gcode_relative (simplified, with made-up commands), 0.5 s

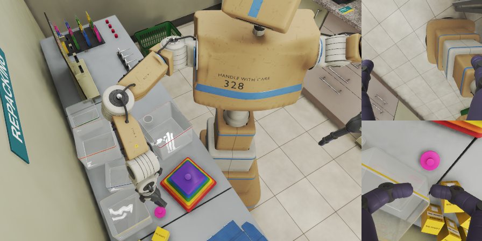R 449 -362 953, 0 0 -100, 47 88 0, 20, tips 0 -19 130, 0 18 130. L 300 298 1152, 0 0 -100, 0 -100 0, 126, tips 0 75 146, 0 -74 147. Base. Camera 729 -210 1925, -55 -5 -83, -3 100 -4

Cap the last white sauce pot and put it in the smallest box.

T1 G91 G1 X8.6 Y15.3 Z-79.5 A0.0 B-0.3 C-12.0 S19.7
T2 G91 G1 X0.4 Y0.2 Z-0.1
